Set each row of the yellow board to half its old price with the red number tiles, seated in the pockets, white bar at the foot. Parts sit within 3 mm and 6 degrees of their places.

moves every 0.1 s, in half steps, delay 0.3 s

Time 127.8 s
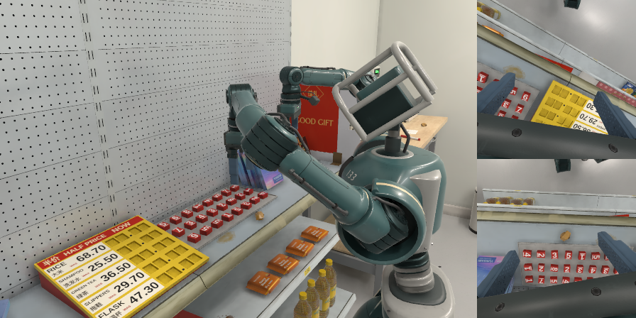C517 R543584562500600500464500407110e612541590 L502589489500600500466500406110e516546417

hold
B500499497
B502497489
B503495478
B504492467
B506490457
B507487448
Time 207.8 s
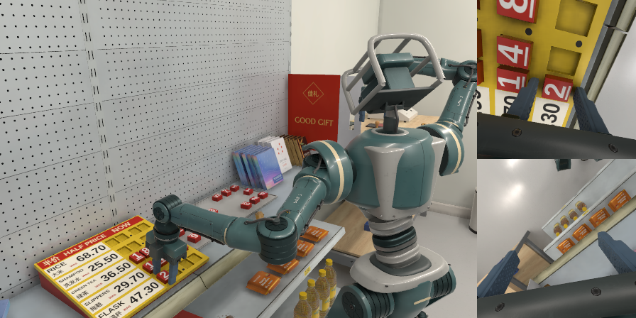C517 R632579611500600500407500462110e700536580 L446654469485599508580517442050e520603428

L554478610497498497500e464488519
L556488617498498496500e452486527
L555494619500498494500e441492539
L555496619497498495500e431490551
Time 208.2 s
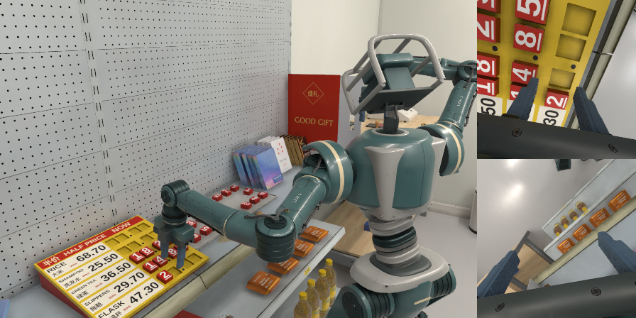C517 R632579611500600500407500462110e700536580 L454646483486599507581516443050e516601430

L553498617497498495500e427482558
L555502619498496493500e425484569
L554502620500496494500
L556502620500498494500
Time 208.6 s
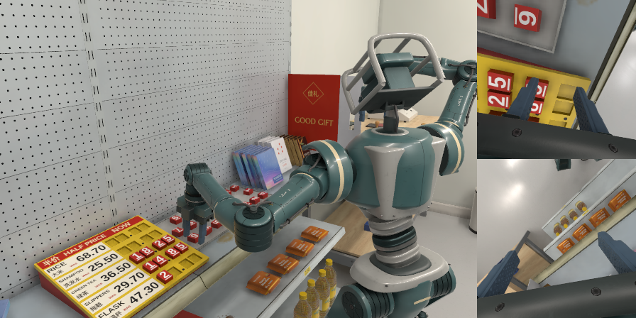C517 R632579611500600500407500462110e700536580 L466645509489599504582511444050e501598441

L556504620497498495500
L555506619497496495500
L555506622500496494500
L556506620500498494500
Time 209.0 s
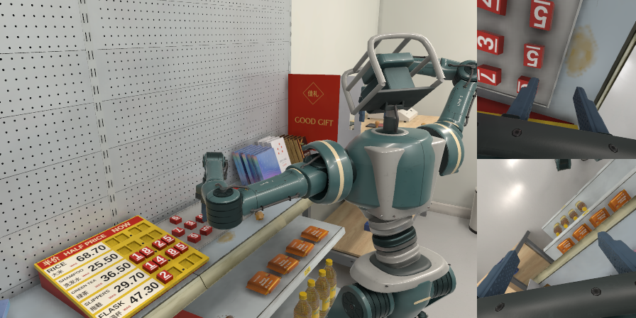C517 R632579611500600500407500462110e700536580 L478645535493600502584507445050e485592463

L555508619500498494500
L553510617500498494500e493480628
L550510612500498497500
L546508602500498497500
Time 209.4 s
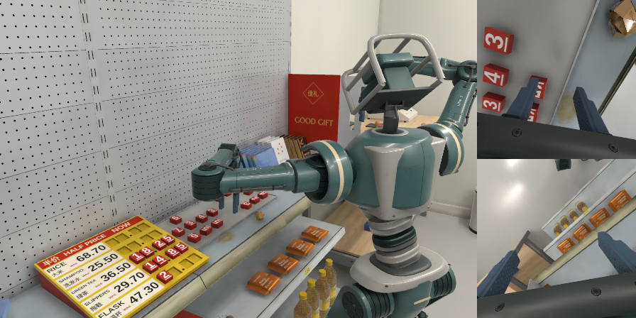C517 R632579611500600500407500462110e700536580 L491647561497600500585502447050e478588492

L537508579
L523506553
L510504525
L502500507
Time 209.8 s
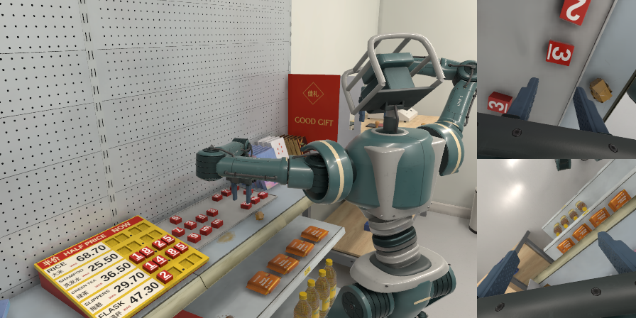C517 R632579611500600500407500462110e700536580 L501649585500600498586499449050e480586516

hold
hold
hold
hold
L497516497501498499500
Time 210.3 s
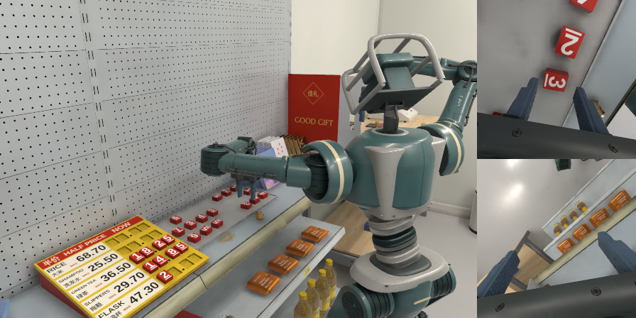C517 R632579611500600500407500462110e700536580 L504650590500600499586500449050e481586520

L496530496
L496536496
L499530499501500499493
L500520500
L500508500
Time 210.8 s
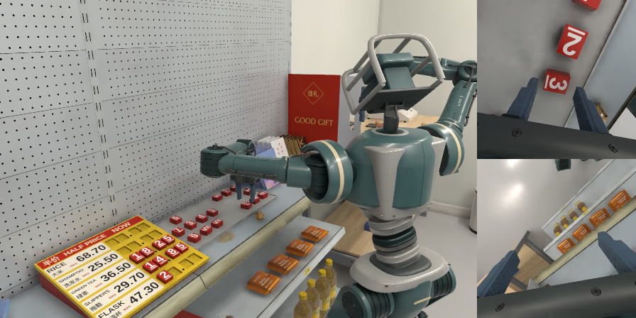C517 R632579611500600500407500462110e700536580 L503653589500600499586500450050e481587519

L500502500
L500500500501500501482
hold
hold
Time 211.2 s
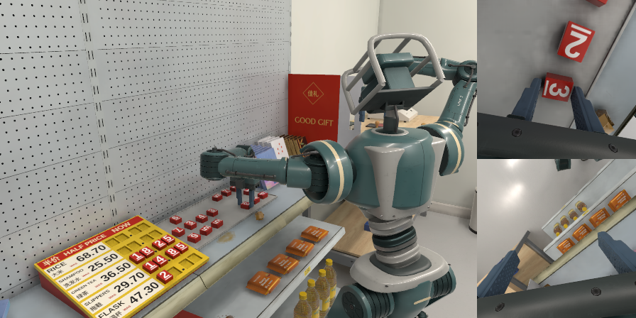C517 R632579611500600500407500462110e700536580 L503658589501600500586499450043e480589519

hold
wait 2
L498478493
L493454481499494499500
L477448445497470497500
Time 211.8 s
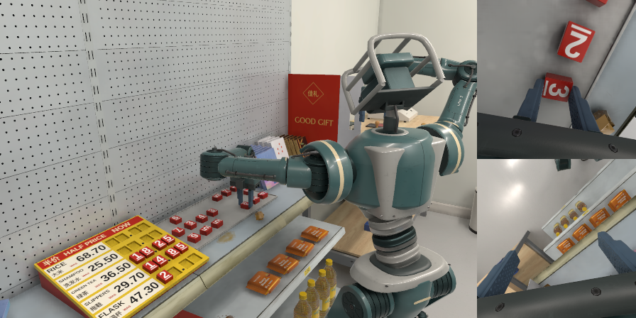C517 R632579611500600500407500462110e700536580 L503658589500600501586500450035e480589518

L461458406497444497500
L452468385497424495500
L451474378497412492500
L454482384497408492500
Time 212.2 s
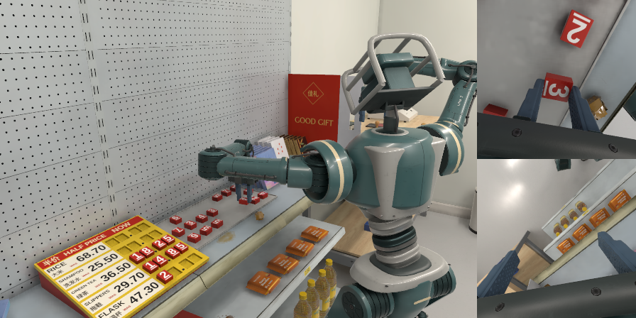C517 R632579611500600500407500462110e700536580 L499649580501600500593499464035e478587505

L456488391498406493500
L456492396500406492500
L457492400501406493500e545522390
L459494402501406493500e552528396
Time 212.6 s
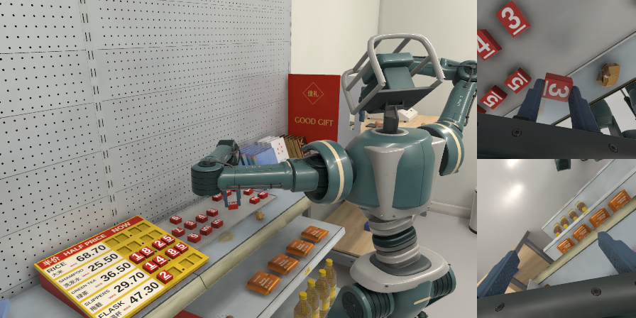C517 R632579611500600500407500462110e700536580 L489644555506600501595494529035e480590476

L460496403504406493500e560530403
L458496403505406494500e567530410
L456496402505406497500e572528419
L453498399507406498500e577524426
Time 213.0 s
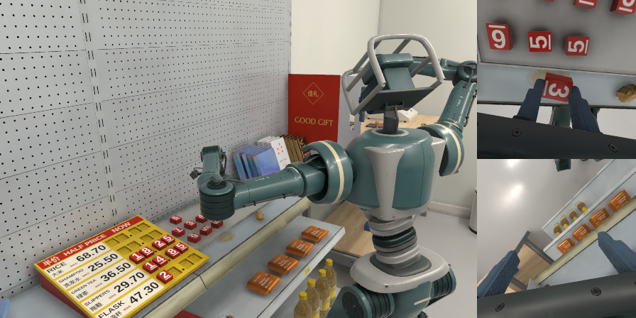C517 R632579611500600500407500462110e700536580 L480642533509599509552488585035e492595452

L452500395507408498500e576524439
L447502388506408500500e576524447
L447504385506412500500e571516456
L451506392504426501500e559512467
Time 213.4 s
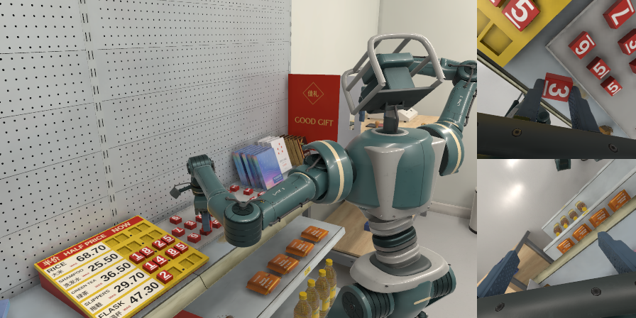C517 R632579611500600500407500462110e700536580 L470642511501598518482482597035e508602436

L459506407503444503500
L471506434501464501500
L479504457501478501500
L489502479500490503500
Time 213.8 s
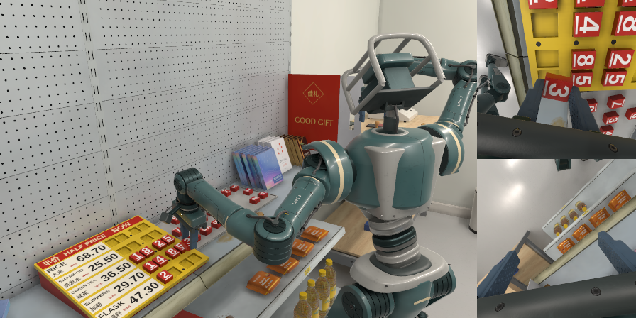C517 R632579611500600500407500462110e700536580 L459642487489597520430479568035e522605428

L497502495499498501500
hold
L501500501
L500502500
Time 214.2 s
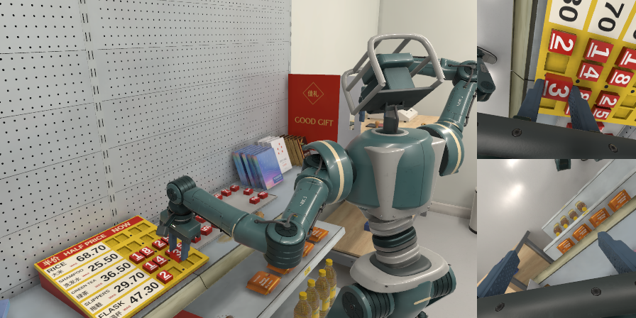C517 R632579611500600500407500462110e700536580 L455643479485597519421477557035e524605427

L494514495
L488530489e496508504
L487536491e499516504
L488534495
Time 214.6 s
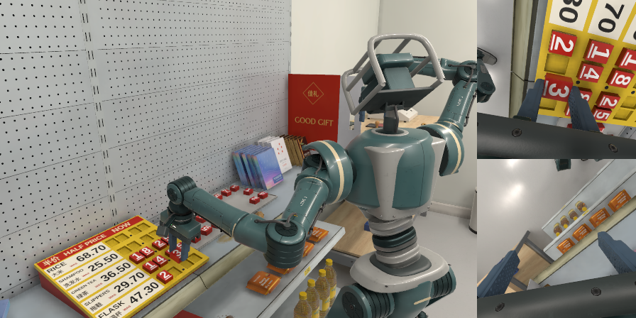C517 R632579611500600500407500462110e700536580 L455645478485597518421477557035e524605427

L493526496
L497518500
L499510499
L500506497
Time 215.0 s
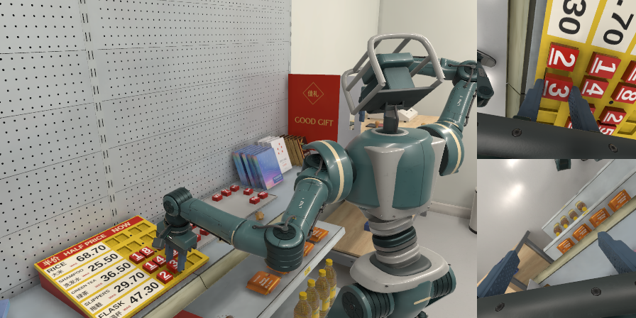C517 R632579611500600500407500462110e700536580 L453652477485597518421477557035e524607428

L500506497496498499500
L500506500491498498500
L499508504489498498500
L499508504489500498500
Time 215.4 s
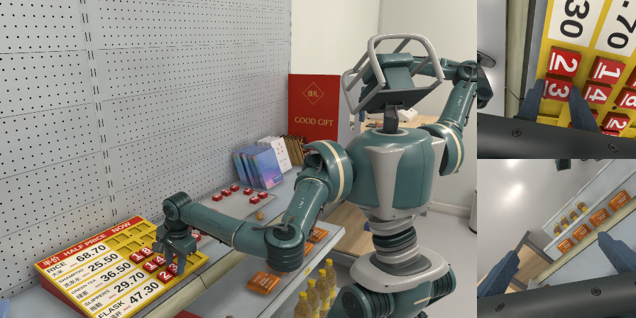C517 R632579611500600500407500462110e700536580 L452654476485597517421478557035e523607428

L500504503493500499500
hold
hold
L500500500501500499515
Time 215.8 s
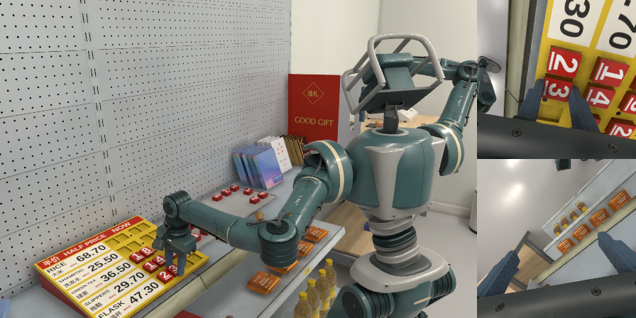C517 R632579611500600500407500462110e700536580 L452655477487599509420484558035e520605429

hold
hold
hold
hold
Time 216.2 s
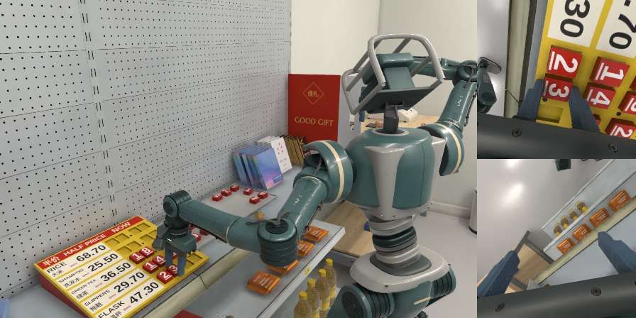C517 R632579611500600500407500462110e700536580 L452655477487599510420484558044e520605429

hold
L500482506
L500462518
L495454554499500499500e460490521
L485456591498502496500e427486542
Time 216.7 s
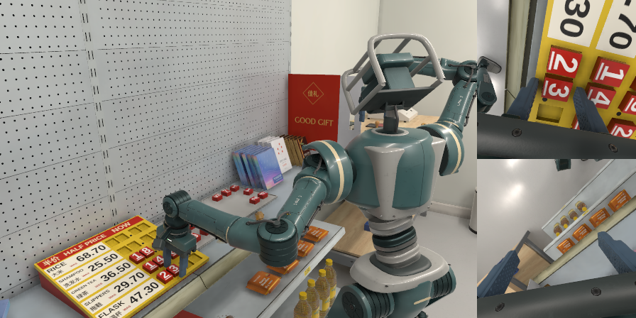C517 R632579611500600500407500462110e700536580 L452655477487599510420484558050e520605429

L478464615497502495500e409476560
L479476620495502493500e408478573
L477486625495502493500e410476586
L477494625495502493500
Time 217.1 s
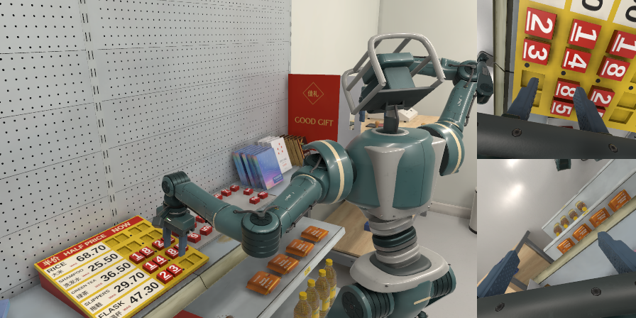C517 R632579611500600500407500462110e700536580 L449644495490599508420487559050e506600437

L477502625495502493500
L479508626497502495500
L479514626496502496500
L477520622496502496500
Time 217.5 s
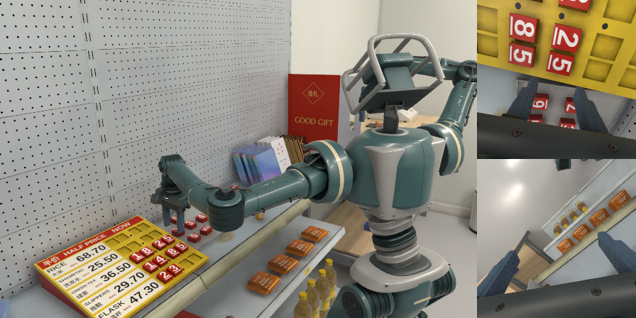C517 R632579611500600500407500462110e700536580 L444643522495600504421494560050e488594458

L480524613497502495500
L482524602498502496500
L486520576
L490512550500500500500e499494558
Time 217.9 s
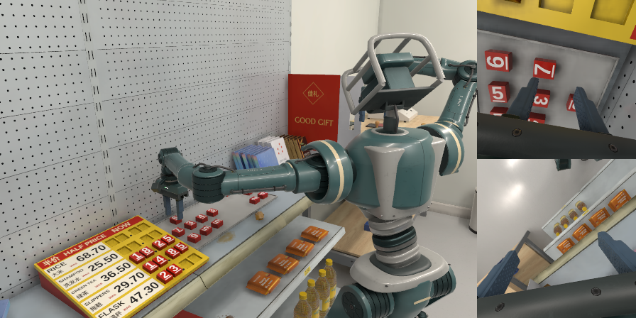C517 R632579611500600500407500462110e700536580 L439647549500600500421500561050e478589485

L493506523
hold
hold
hold
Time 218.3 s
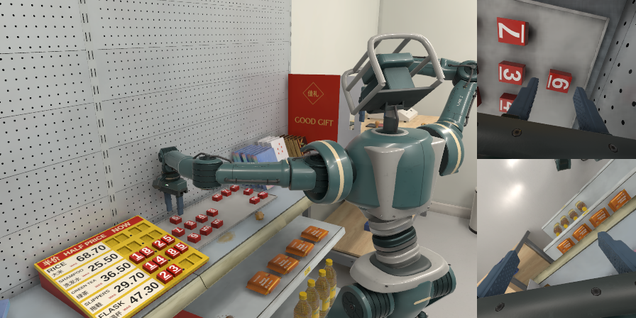C517 R632579611500600500407500462110e700536580 L437650561501600499421501562050e477588499

L502516504
L503530505501502501500
L502534504
L500530500500500500493
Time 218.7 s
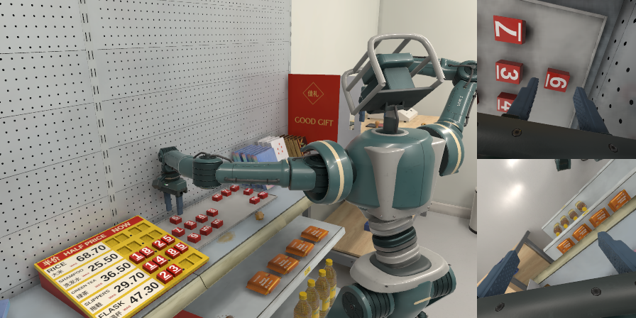C517 R632579611500600500407500462110e700536580 L437651561500600500421500562050e477588499

L500520500
L500510500
hold
hold
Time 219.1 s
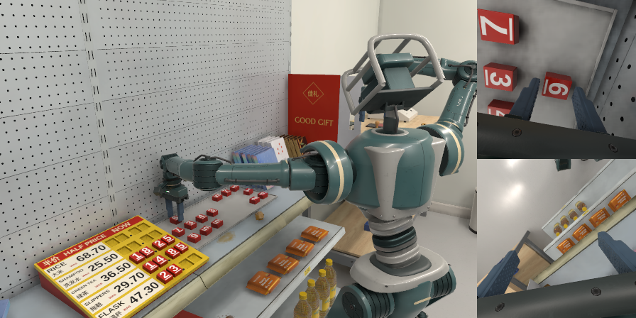C517 R632579611500600500407500462110e700536580 L437657562500600500422500562043e477590500

L500500500501500501482
hold
L500500500500500500500
hold
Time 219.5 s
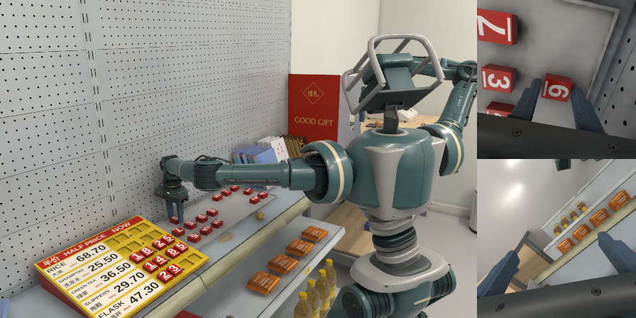C517 R632579611500600500407500462110e700536580 L437658562500600500422500562036e477590499

hold
hold
L501478499
L504456490
L514446454501500501500
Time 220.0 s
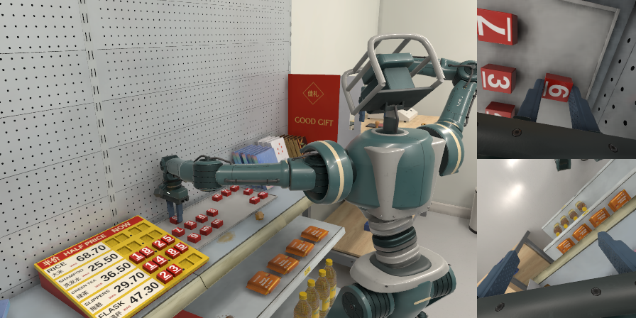C517 R632579611500600500407500462110e700536580 L437658562500600500422500562035e477590500

L527448419504500504500
L534458396509498505500
L537470386509498505500
L540480383509498505500
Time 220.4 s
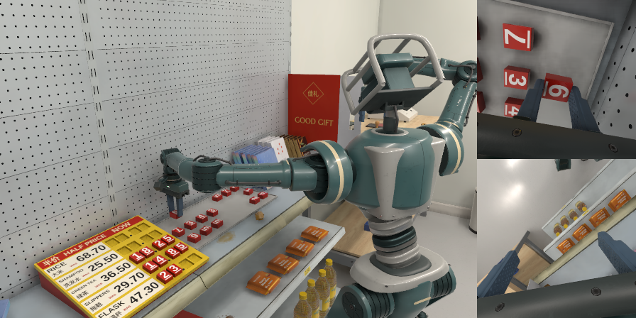C517 R632579611500600500407500462110e700536580 L441647553498600502422497562035e478589486

L540486383509498505500e564534375
L540490383509498505500e575536382
L540496383510498506500e587538393
L540500383507498507500e596540404
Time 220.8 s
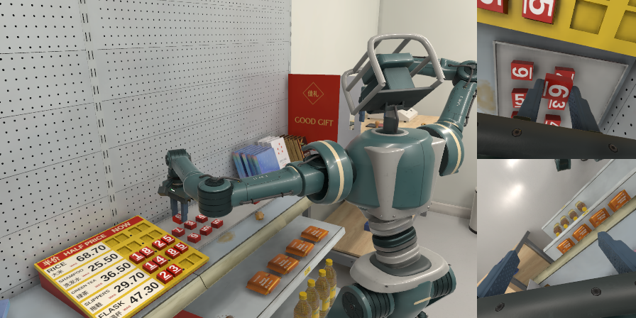C517 R632579611500600500407500462110e700536580 L449642527493599510421488560035e489594457

L539502387507498507500
L533506403504500504500
L527508422503500503500e578522454
L518508444
